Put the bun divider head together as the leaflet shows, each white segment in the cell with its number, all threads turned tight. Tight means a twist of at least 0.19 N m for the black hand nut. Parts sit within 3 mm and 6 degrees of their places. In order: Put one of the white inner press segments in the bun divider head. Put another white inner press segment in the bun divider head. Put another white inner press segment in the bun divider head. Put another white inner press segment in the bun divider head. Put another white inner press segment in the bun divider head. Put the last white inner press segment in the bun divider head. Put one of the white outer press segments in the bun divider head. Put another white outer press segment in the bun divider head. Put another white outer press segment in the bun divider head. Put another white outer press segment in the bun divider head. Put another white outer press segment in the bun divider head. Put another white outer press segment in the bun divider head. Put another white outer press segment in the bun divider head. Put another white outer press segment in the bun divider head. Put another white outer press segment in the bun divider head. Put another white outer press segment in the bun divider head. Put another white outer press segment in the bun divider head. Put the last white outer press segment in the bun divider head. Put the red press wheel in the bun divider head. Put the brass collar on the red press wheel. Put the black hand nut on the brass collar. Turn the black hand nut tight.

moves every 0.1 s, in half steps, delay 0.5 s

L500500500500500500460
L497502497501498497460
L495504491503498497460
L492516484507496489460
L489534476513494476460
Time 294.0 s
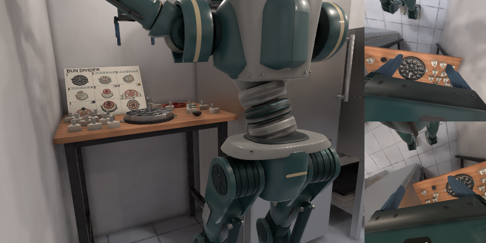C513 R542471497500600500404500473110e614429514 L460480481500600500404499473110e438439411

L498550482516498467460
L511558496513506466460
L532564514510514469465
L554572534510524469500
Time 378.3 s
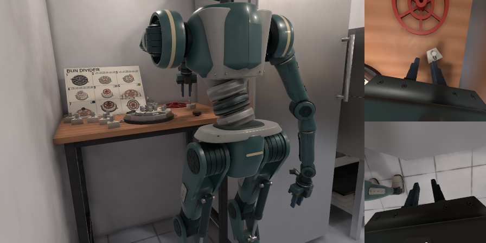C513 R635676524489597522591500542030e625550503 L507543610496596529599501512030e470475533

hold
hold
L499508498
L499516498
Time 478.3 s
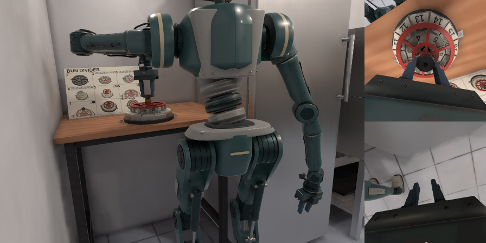C513 R638676510493597524597500526030e623550493 L457536551499600500404499528042e406476497

L500500500500452500500
L500500500500410500500
L498500501498390501500
L497500499498388501500e500494500
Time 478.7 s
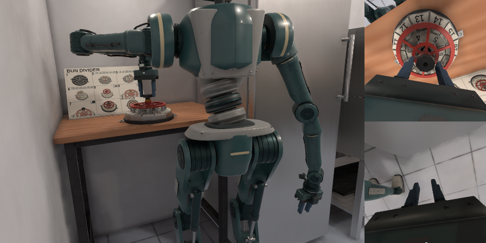C513 R638676510493597524597500526030e623550493 L457536551499600500404499528055e406476497

L499500498500386500500
L499500498501386502500
L499500498500388500500
L500500500500388500500e499496498
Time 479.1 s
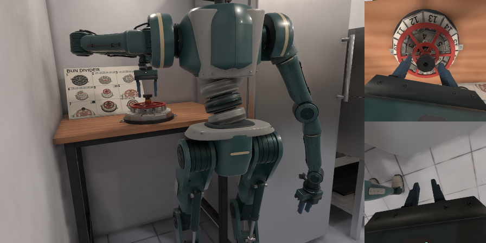C513 R638676510493597524597500526030e623550493 L457536551499600500401499483068e406476497

L499500498500388500500
L499500498500386500500
L499500498500386500500
L502500499500388500500e500496500
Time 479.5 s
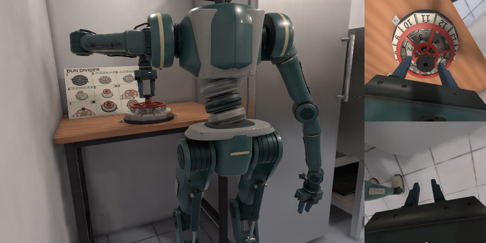C513 R638676510493597524597500526030e623550493 L457536551499600500449499414068e406476497

L502500499500390500500
L502500499500388500500
L502500499500386500500
L502500499500386500500e503496501
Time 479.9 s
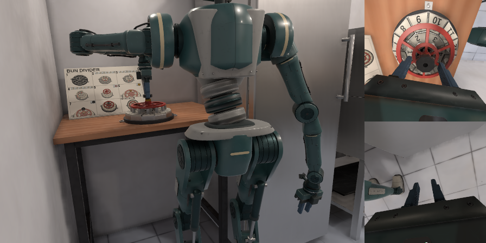C513 R638676510493597524597500526030e623550493 L457536551499600500532500405068e406476496

L502500499498386501500
L503500501498388501500
L501500502500388500500
L501500502501386502491e501496502
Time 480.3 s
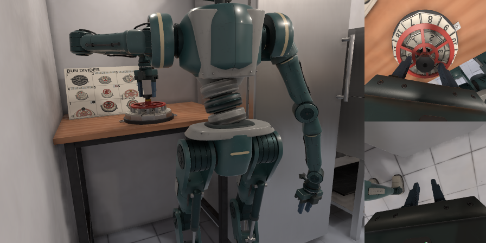C513 R638676510493597524597500526030e623550493 L457536551499600500592501462068e406476496

L500500500501388502500
L501500502500396500470
L500500500500436500500
L500500500500476500500
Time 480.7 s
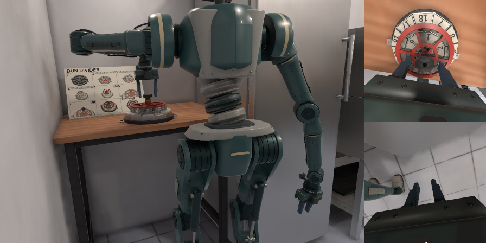C513 R638676510493597524597500526030e624550492 L458536551499600499590501544068e406476497

hold
hold
hold
L503500501500546500490
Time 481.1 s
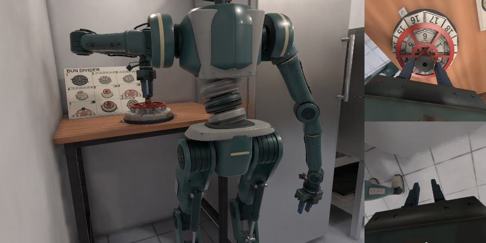C513 R638676510493597524597500526030e624550492 L457536551499600500532501595046e406475497

L502500499500592500500e500494500
L500500500499608498500
L500500500499608498500
L500500500500610500500
L500500500500608500500
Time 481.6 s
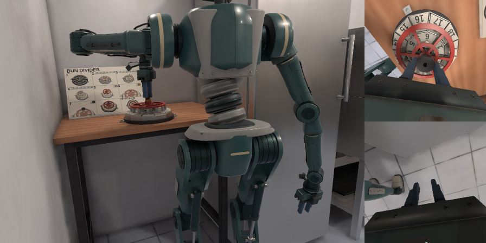C513 R638676510493597524597500526030e624550492 L457536551499600500527501596042e406476497

L501500502499606498500e500496500
L501500502499606498500
L501500502499610498500
L501500502499606498500
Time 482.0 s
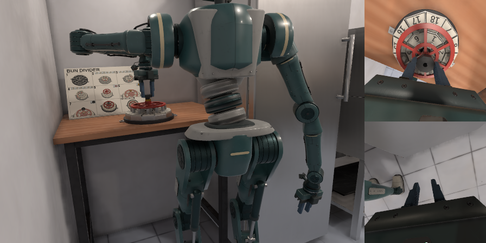C513 R638676510493597524597500526030e624550492 L457536551499600499579501561042e406475497

L501500502499606498500
L501500502499608498500e500496500
L501500502499608498500
L501500502499608498500
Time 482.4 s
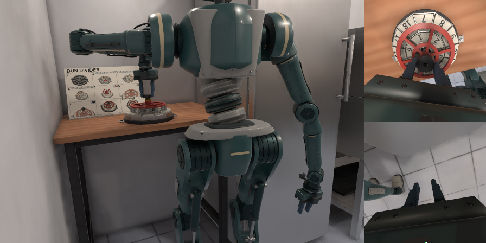C513 R638676510493597524597500526030e624550493 L457536550499600500597501474042e406475497

L501500504500608500500
L501500504500606500500e501496504
Re504500499 L501500504500608500500
L501500504500608500500
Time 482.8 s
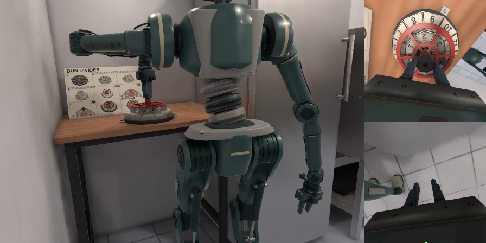C513 R638676510493597524597500526030e624550493 L457536551499600500547501412042e406476496

L501500504500606500500
L501500504500602500500
L501500504500590500500
L501500502500572500500e504494505
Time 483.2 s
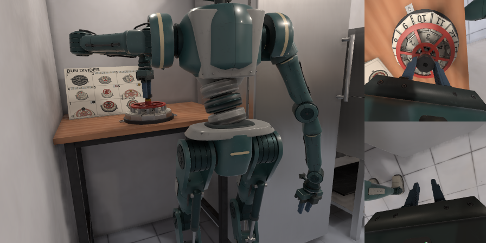C513 R638676510493597524597500526030e623550493 L457536551499600500469500405042e406476496

L501500502500554500500
L501500502500540500500
L501500502500528500500
L501500502500518500500
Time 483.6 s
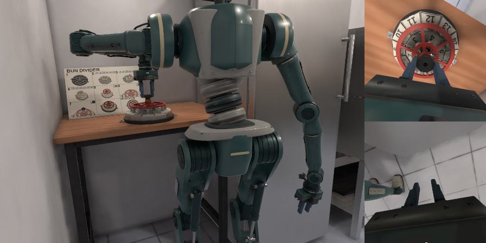C513 R638676510493597524597500526030e624550492 L457536551499600500410499457042e406476497

L501500502500510500500
hold
hold
L501500502500502500512
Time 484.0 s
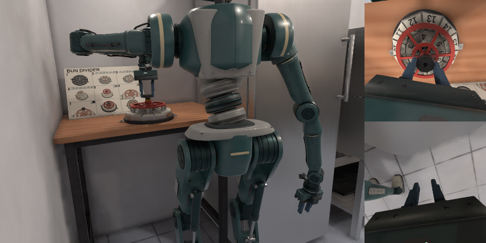C513 R638676510493597524597500526030e624550492 L457536551499600500400499495042e406476497

hold
hold
hold
L500490500
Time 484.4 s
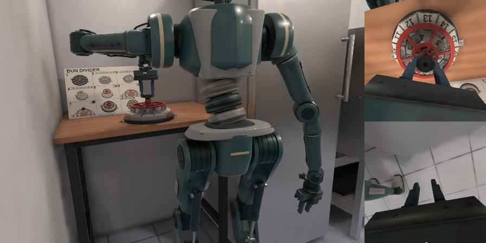C513 R638676510493597524597500526030e624550492 L457536551499600500400499506042e406476497

L500474500
L500448500
L499418498
L485404495500492500500
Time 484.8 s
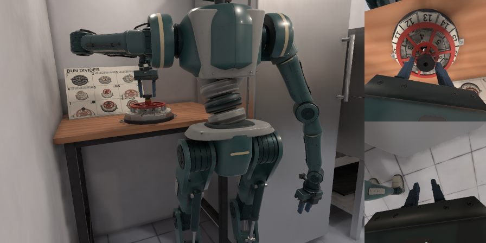C513 R638676510493597524597500526030e624550492 L457536552499600500400499507054e406476497

L463412485498480501500
L435438472498464501500
L409472458500450500500
L396494452500444500500
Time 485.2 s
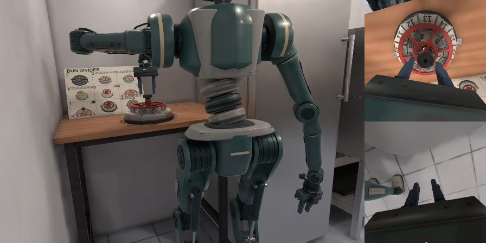C513 R638676510493597524597500526030e624550492 L457530551499600500400499507054e406474497

L399500453498446501500
L419500463498456501500
L450502477501472502500
L477502489501488502500
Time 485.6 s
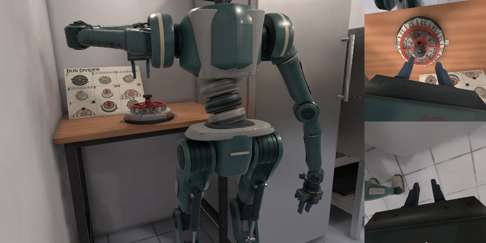C513 R638676510493597524597500526030e624550492 L452513549499600500400499496054e404470490

L492500496498496501500
hold
hold
hold
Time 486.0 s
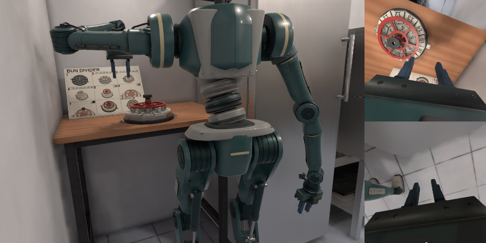C513 R638676510493597524597500526030e624550492 L430511539500600499410500457054e401475471

hold
hold
hold
hold
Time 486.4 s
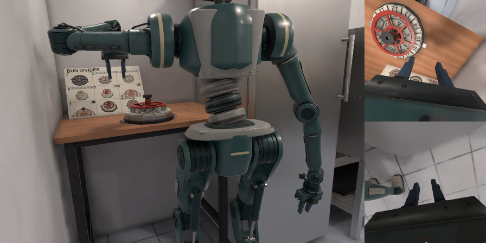C513 R638676510493597524597500526030e624550492 L426511537500600499414499449054e401476469

hold
hold
hold
hold
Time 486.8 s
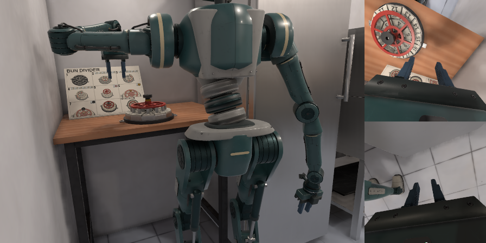C513 R638676510493597524597500526030e624550492 L426511537499600499414499449054e401476469

hold
hold
hold
hold
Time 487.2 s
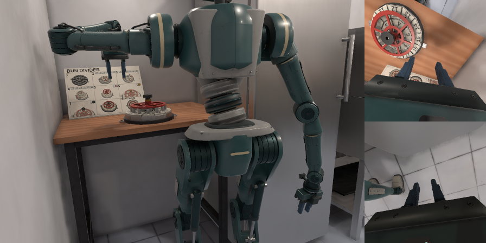C513 R638676510493597524597500526030e624550492 L426511537499600499414499449054e401476469

done
